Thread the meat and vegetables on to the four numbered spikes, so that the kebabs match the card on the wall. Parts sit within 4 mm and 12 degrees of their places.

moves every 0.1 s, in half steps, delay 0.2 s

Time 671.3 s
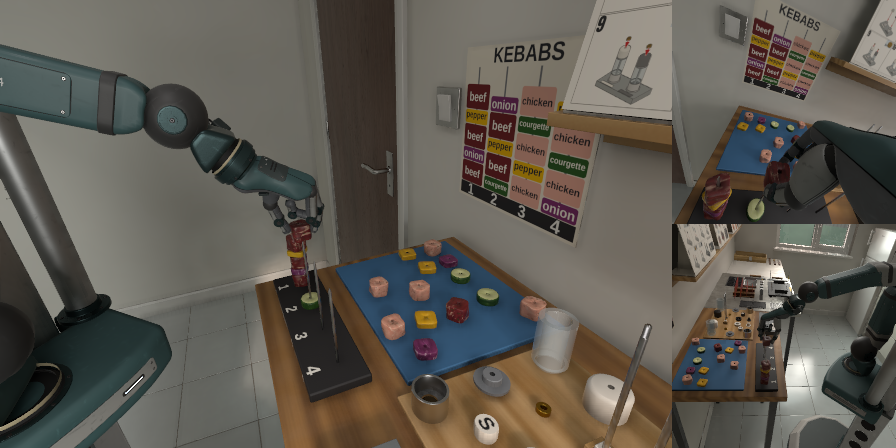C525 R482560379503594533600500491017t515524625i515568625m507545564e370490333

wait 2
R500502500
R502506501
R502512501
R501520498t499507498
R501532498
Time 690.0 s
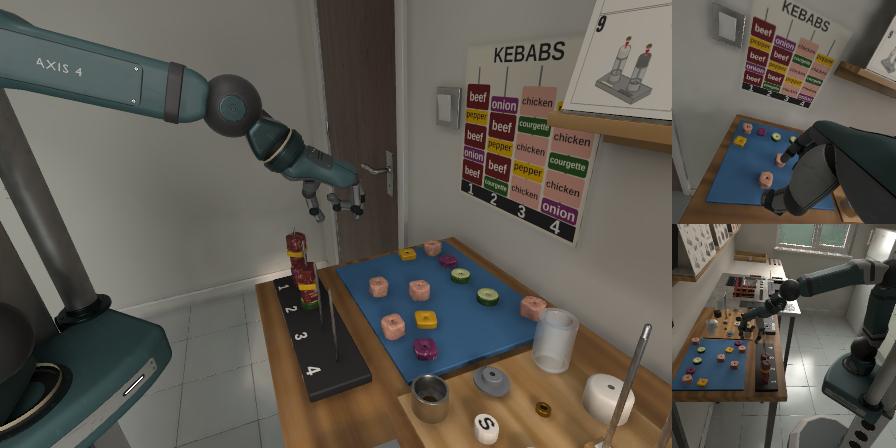C525 R500560386502594533600501492028t515517624i515576625m506543574e389490339

R589550536
R587552535
R585554535
R583556534501500498500
R582560533
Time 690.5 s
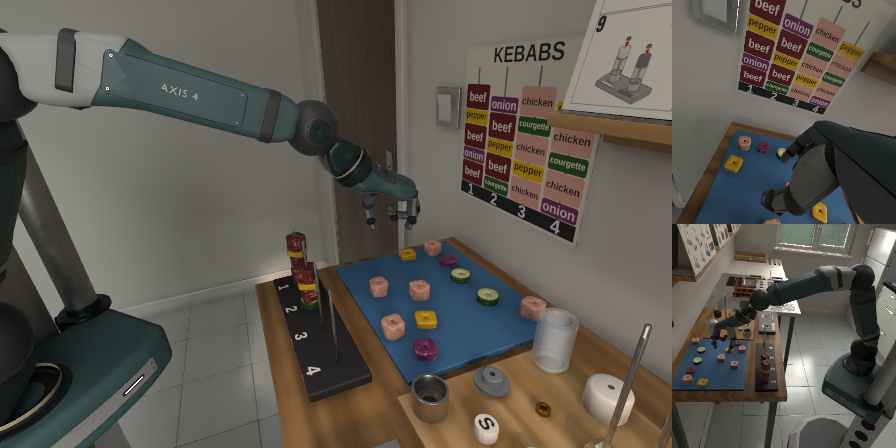C525 R523571396501594533600501493028t515517624i515576625m506543574e414497348

R582560533
R574558531
R563552525501498498500
R545542518
R530532511
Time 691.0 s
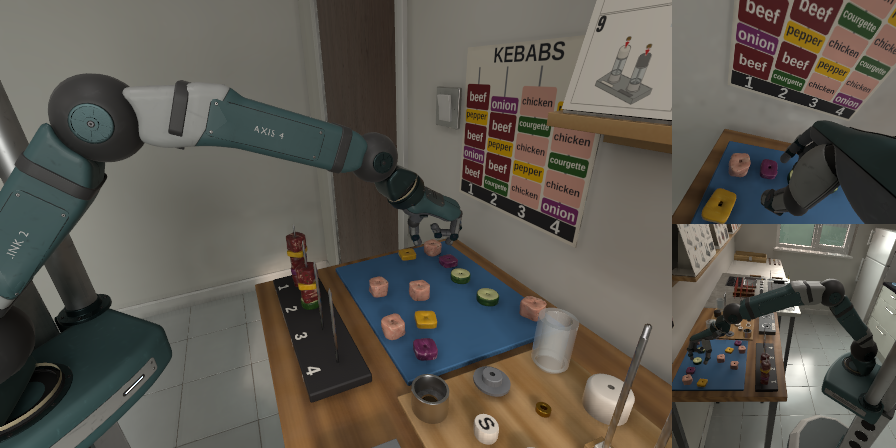C525 R544586404501594533600501493028t515517624i515576625m506543574e434512356

R515518505
hold
R500500500501500498500
hold
hold
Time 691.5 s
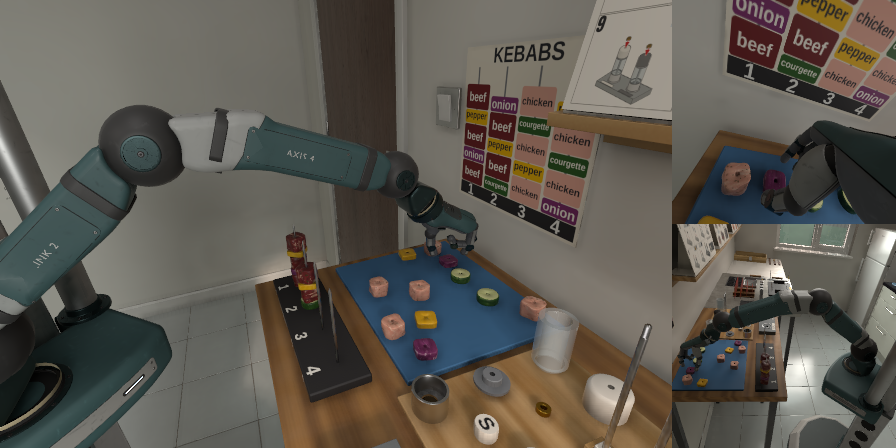C525 R551593407502594533600501494028t515517624i515576625m506543574e441520359

R499516497t500505500i500495500
R499528497
R499524497t500505500i500495500
Rt500504500i500495500
R500500500t500504500i500495500
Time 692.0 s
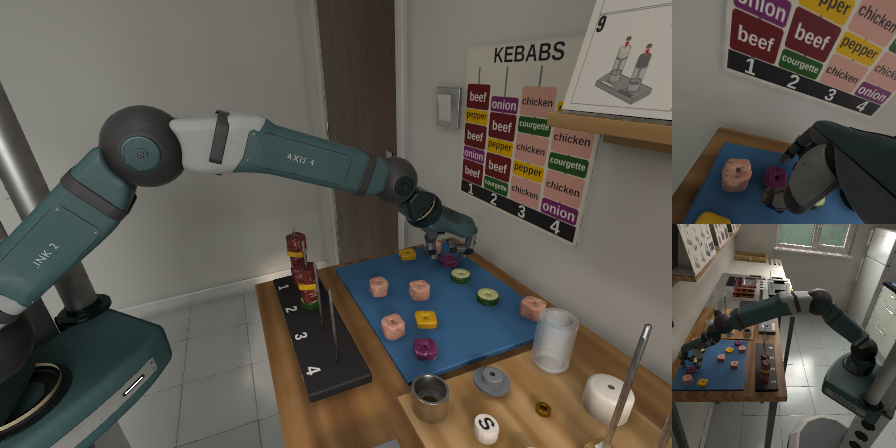C525 R551596407502594533600500494023t515520624i515573625m506543574e442521359

Rt500504500i500495500
R500500500t500503499i501497499
Rt500506498i501494498m500500497
hold
Rt500507499i500494499m500500497
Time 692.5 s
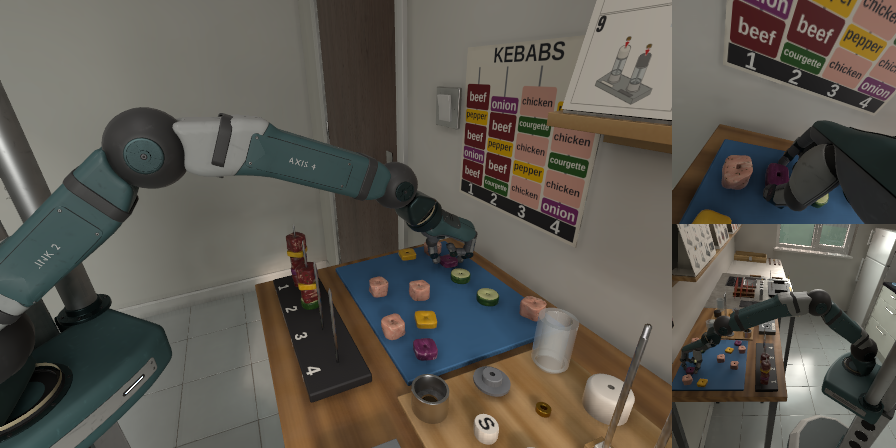C525 R551597407502594533600500494018t515523625i515569626m506543574e442521359

R498496499m500500497
R485480495m500500497
R469460487i501493499m500500497
R444446478
R428440470m500500497
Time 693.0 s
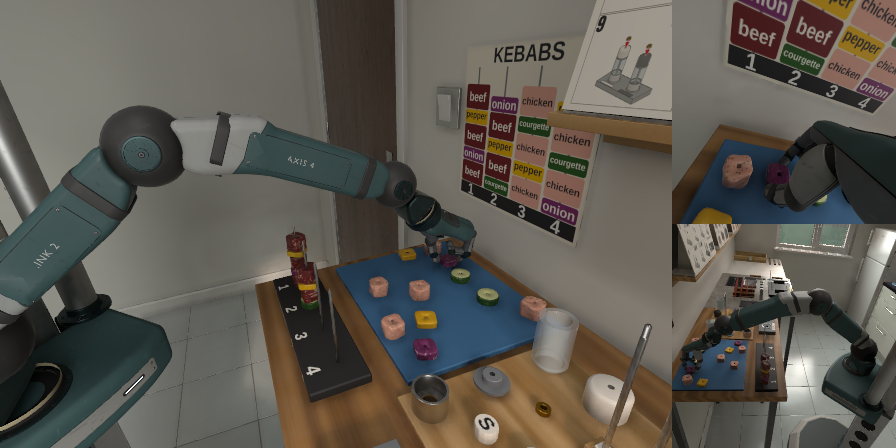C525 R550596407502594533600500494017t515524624i515569625m506544569e441520359

R416442468
R412444467
R410446466m500501498
R411448464499502502500
R411450464
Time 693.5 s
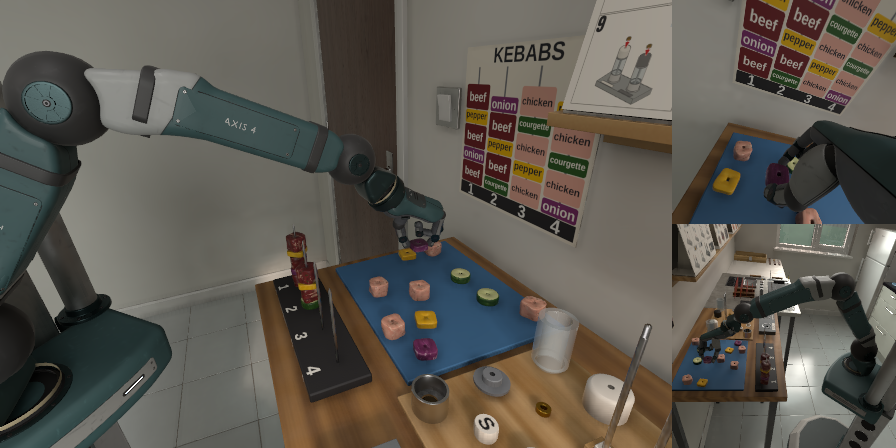C525 R532581400503594533600499494017t515524624i515568625m507544566e423503352

R408450465
R408452465
R406454465
R407458463
R407462463
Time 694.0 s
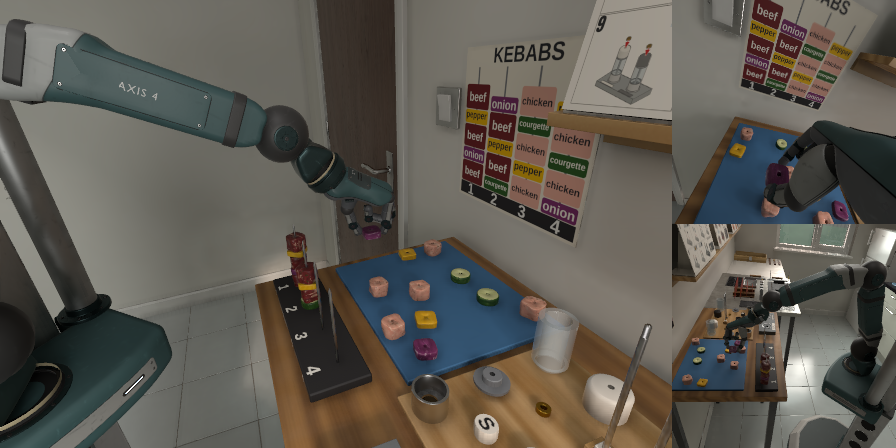C525 R509568390503594534600499493017t515524624i515568625m507545564e399492343

R412472467
R421482470499502502500
R444500478
R465514485
R483514494
